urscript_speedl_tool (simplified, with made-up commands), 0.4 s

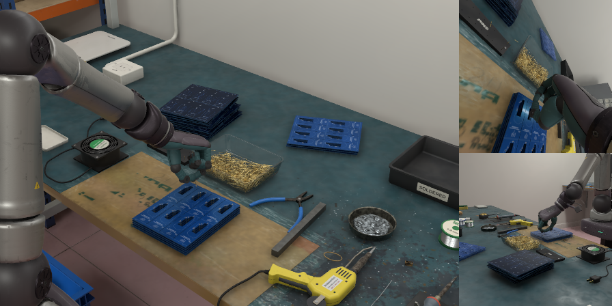R -72 778 1138, 25 94 -23, 75 -4 66, 0, tips 17 40 107, 20 51 108, 6 45 62, -10 42 56, -22 42 51. Base. Camera 821, 0 53 85, 100 1 0

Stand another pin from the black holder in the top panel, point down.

speedl(in_tool([-0.019, -0.027, 0.008, 0.07, 0.08, -0.02]), a=5)
rq_move(255)
set_thumb([0.000, 0.000, 0.000])
set_index([0.000, 0.000, 0.000])
set_middle([0.000, 0.000, 0.000])
set_ring([0.000, 0.000, 0.000])
set_little([0.000, 0.000, 0.000])
set_base([0.000, 0.000, 0.000])
